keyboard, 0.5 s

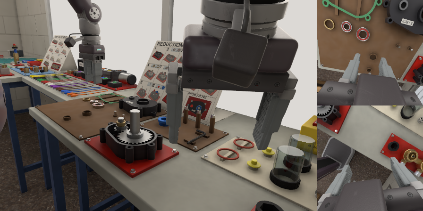R 75 111 251, 3 95 30, 99 0 -10, 94. L -235 160 809, 0 100 -1, 73 -1 -68, 47. Base. Camera 1168, 1 30 95, 100 -3 0

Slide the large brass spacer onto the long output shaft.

L> a58 f8 w105 q2
